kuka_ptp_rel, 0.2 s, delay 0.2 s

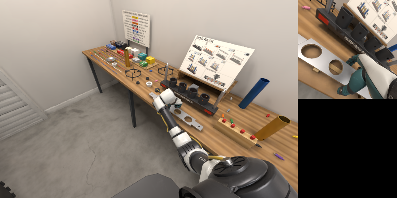R joints 22 19 82 -16 -89 68, 487 -463 24, 0 0 -100, 27 -96 0, 81, tips 16 -1 125, 23 95 126, 6 95 125, -10 40 66, -22 39 60. Torso joints 345. Base. Head -28 42. Camera 84 -43 650, 63 -35 -70, -47 -88 2

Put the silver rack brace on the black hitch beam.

GRIP(68.7)
SET_thumb({thumb_x -0.4, thumb_y 1.9, thumb_z 0.0})
SET_index({index_x 0.0, index_y -2.0, index_z 0.0})
SET_middle({middle_x 0.0, middle_y -3.2, middle_z 0.0})
